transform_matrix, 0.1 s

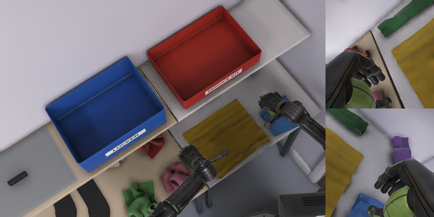R 499 -293 87, 4 -1 -100, 100 -2 4, 31, tips 15 24 124, 21 70 125, 4 70 125, -12 70 121, -28 73 110. L 502 81 89, 3 1 -100, -100 1 -3, 31, tips 15 -24 124, 21 -69 125, 4 -70 125, -13 -71 121, -28 -73 109. Base. Camera 50 321 1932, 36 -13 -92, -55 -83 -10
right matrix: 0.020 0.999 0.038 0.499 1.000 -0.019 -0.010 -0.293 -0.009 0.038 -0.999 0.087; gripper: 0.031; thumb: 0.015 0.024 0.124; index: 0.021 0.070 0.125; middle: 0.004 0.070 0.125; ring: -0.012 0.070 0.121; little: -0.028 0.073 0.110
left matrix: -0.006 -0.999 0.033 0.502 -1.000 0.006 0.008 0.081 -0.008 -0.033 -0.999 0.089; gripper: 0.031; thumb: 0.015 -0.024 0.124; index: 0.021 -0.069 0.125; middle: 0.004 -0.070 0.125; ring: -0.013 -0.071 0.121; little: -0.028 -0.073 0.109
base: 0.000 0.000 0.000

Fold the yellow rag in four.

right matrix: 0.020 0.999 0.039 0.500 1.000 -0.020 -0.010 -0.287 -0.009 0.039 -0.999 0.084; thumb: 0.015 0.023 0.124
left matrix: -0.005 -0.999 0.034 0.504 -1.000 0.006 0.008 0.076 -0.009 -0.033 -0.999 0.085; ring: -0.013 -0.070 0.121
